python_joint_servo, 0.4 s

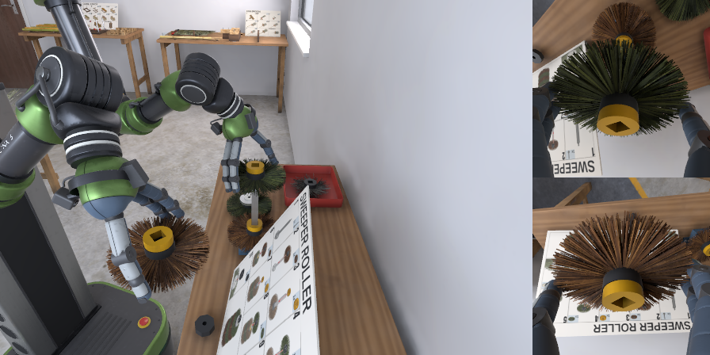R joints -17 11 120 -40 -103 -104, 561 -141 273, 35 13 -93, -34 94 0, 126, tips 0 -76 145, 12 76 146, -12 75 146. L joints -12 10 112 -37 -94 -101, 589 171 225, 36 -13 -93, 33 95 0, 126, tips 0 74 145, 12 -75 145, -12 -76 145. Torso joints 703. Base. Camera 802 -397 601, -26 80 -54, 94 33 3
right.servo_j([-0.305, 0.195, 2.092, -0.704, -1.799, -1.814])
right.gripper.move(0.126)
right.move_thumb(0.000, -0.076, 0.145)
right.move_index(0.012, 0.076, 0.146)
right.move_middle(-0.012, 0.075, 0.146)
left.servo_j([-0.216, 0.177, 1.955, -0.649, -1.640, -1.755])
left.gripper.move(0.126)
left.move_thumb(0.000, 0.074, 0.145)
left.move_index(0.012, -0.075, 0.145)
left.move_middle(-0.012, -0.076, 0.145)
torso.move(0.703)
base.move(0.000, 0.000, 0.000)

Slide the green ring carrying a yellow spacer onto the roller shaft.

right.gripper.move(0.119)
right.move_thumb(0.000, -0.057, 0.151)
right.move_index(0.012, 0.063, 0.150)
right.move_middle(-0.012, 0.059, 0.151)
left.servo_j([-0.215, 0.137, 1.898, -0.647, -1.555, -1.693])
left.gripper.move(0.117)
left.move_thumb(0.000, 0.055, 0.150)
left.move_index(0.012, -0.055, 0.151)
left.move_middle(-0.012, -0.061, 0.150)
